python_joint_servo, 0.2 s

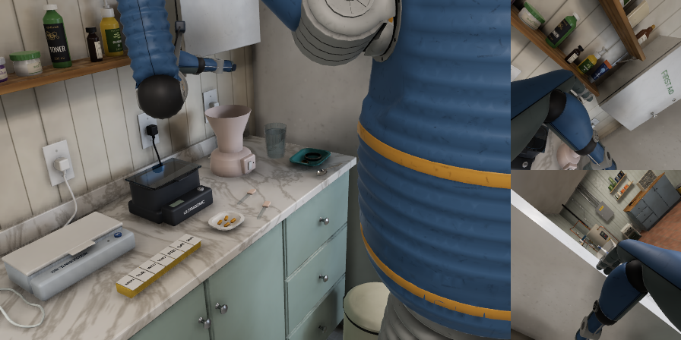R joints 145 -8 49 144 59 98 69, 561 -57 504, 91 39 -14, 39 -92 0, 154, tips 26 -17 196, 37 167 199, 7 168 200, -22 168 194. L joints 147 36 -56 144 -66 99 78, 453 508 417, 77 -63 -12, -63 -77 -4, 110, tips 26 18 196, 27 -167 197, 11 -70 120, -18 -64 107. Torso joints 378. Camera -677 514 624, 91 -11 -40, -14 -99 -5
right.servo_j([2.539, -0.147, 0.855, 2.507, 1.026, 1.709, 1.206])
right.gripper.move(0.154)
right.move_thumb(0.026, -0.017, 0.196)
right.move_index(0.037, 0.167, 0.199)
right.move_middle(0.007, 0.168, 0.200)
right.move_ring(-0.022, 0.168, 0.194)
left.servo_j([2.570, 0.636, -0.972, 2.516, -1.147, 1.730, 1.362])
left.gripper.move(0.110)
left.move_thumb(0.026, 0.018, 0.196)
left.move_index(0.027, -0.167, 0.197)
left.move_middle(0.011, -0.070, 0.120)
left.move_ring(-0.018, -0.064, 0.107)
torso.move(0.378)

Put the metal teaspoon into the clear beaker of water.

right.servo_j([2.539, -0.147, 0.854, 2.505, 1.025, 1.708, 1.205])
left.servo_j([2.534, 0.658, -0.923, 2.476, -1.142, 1.712, 1.325])
left.gripper.move(0.094)
left.move_thumb(0.026, 0.007, 0.198)
left.move_index(0.027, -0.148, 0.199)
